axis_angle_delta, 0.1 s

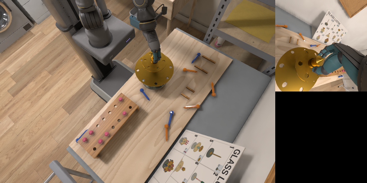R 469 -4 236, -3 0 -100, 81 -59 -2, 37, tips 12 15 105, 20 64 105, 6 65 105. Base. Camera 708 -325 804, -30 24 -92, 76 64 -8

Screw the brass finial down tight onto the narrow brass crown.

position: 0.2 -0.2 0.3; rotation: 0.02 -0.03 1.00 30.0; gripper: 3.8; thumb: 0.0 -0.1 0.0; index: 0.0 0.1 0.0; middle: 0.0 0.0 0.0
base: 0.0 0.0 0.0
